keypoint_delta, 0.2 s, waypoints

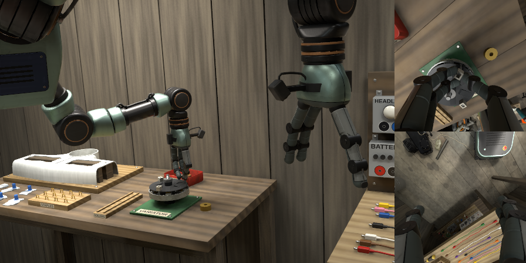R 172 202 670, 0 100 0, -39 0 92, 126, tips 0 -75 146, 12 74 147, -12 74 147. L -73 427 1407, 0 100 0, 41 0 -91, 3, tips 0 11 145, 12 -12 147, -12 -7 146. Base. Camera 1323, -1 21 98, 100 7 0

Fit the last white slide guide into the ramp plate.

R500500500499500499499500499 L500500500498500504502500496t500496498i500506498m500501500 B500500500
